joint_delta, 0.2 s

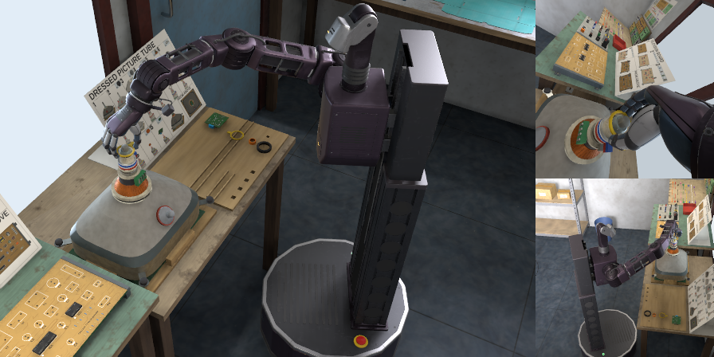R joints 109 -6 -98 48 99 -59 17, 612 156 1027, 4 0 -100, 78 62 3, 41, tips 13 12 105, 18 66 105, 3 66 105, -10 68 102, -24 62 92. Torso joints 561. Base. Camera 255 1304 2067, 0 -72 -70, -100 -3 3

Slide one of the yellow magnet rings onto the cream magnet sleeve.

R471509531523446496519485t500504500i500499500m500498500r500500500l500500500 T502 B500500500
